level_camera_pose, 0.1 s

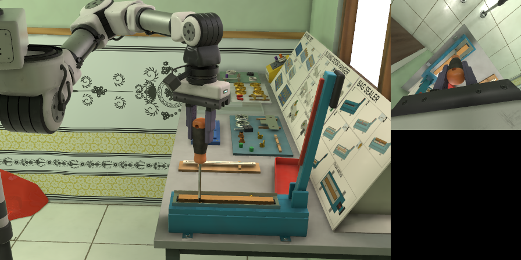R 15 368 936, 0 100 -1, -86 0 52, 31. Base. Camera 1423, 0 36 93, 100 -1 0
R504592484500600499414500552031 B500500500

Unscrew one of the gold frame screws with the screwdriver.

R504593484499600500400499499022
